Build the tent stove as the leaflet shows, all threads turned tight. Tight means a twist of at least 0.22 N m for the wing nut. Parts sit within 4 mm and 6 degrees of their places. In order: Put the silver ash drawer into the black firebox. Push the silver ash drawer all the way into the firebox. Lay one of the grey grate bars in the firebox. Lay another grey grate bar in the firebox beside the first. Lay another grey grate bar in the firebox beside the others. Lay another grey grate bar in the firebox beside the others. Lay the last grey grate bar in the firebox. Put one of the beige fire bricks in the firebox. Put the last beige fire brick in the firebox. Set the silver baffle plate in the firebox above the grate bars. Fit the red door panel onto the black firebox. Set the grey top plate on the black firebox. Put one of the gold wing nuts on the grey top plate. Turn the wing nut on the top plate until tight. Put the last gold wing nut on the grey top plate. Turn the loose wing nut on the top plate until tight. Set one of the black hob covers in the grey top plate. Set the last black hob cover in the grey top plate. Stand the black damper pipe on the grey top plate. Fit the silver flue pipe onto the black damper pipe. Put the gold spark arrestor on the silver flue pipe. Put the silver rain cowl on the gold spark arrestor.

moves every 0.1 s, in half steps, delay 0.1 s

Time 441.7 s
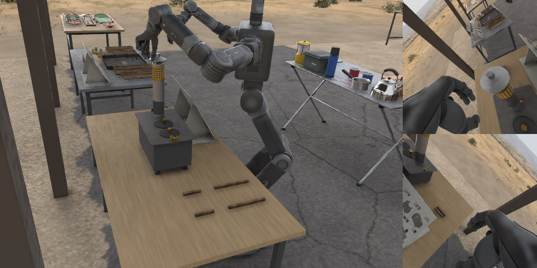C528 R465615781500600500421500439070t515504624i524590626m506589626r490540566l479540559e545608814 L444600612498600501566502425028t515474624i524432625m506432625r490460566l479461559e514590556

L481538433498460499500
L484538436500460500500
L489536440500460500500
L493536441500460500500
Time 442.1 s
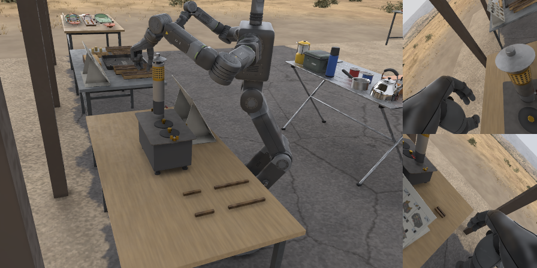C528 R465615781500600500421500439070t515504624i524590626m506589626r490540566l479540559e545608814 L440608599499600500584501446028t515474624i524432625m506432625r490460566l479461559e522591552

L495532447498462499500
L498528454499468497500
L500518468500478500500
L501508486500490500500
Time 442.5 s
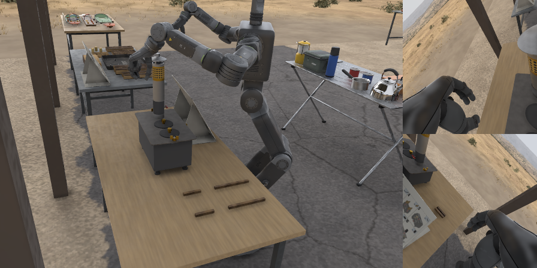C528 R465615781500600500421500439070t515504624i524590626m506589626r490540566l479540559e545608814 L439614589500600500594500467028t515474624i524432625m506432625r490460566l479461559e528591550

hold
hold
hold
hold
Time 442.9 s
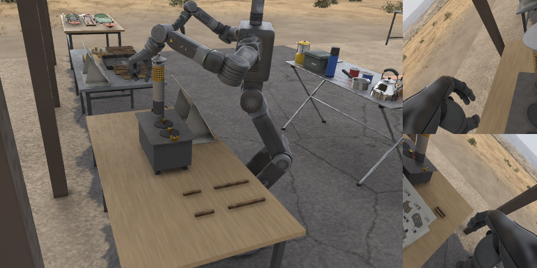C528 R465615781500600500421500439070t515504624i524590626m506589626r490540566l479540559e545608814 L439615587500600500595500470028t515474624i524432625m506432625r490460566l479461559e529591549

hold
hold
hold
hold
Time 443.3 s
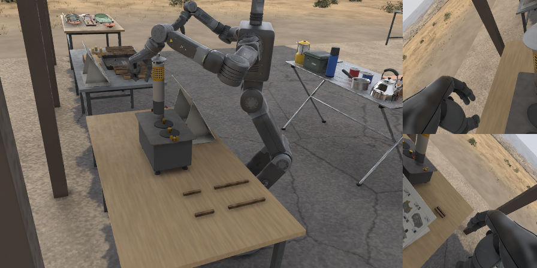C528 R465615781500600500421500439070t515504624i524590626m506589626r490540566l479540559e545608814 L439615588500600500595500469028t515474624i524432625m506432625r490460566l479461559e529591549

hold
hold
hold
hold
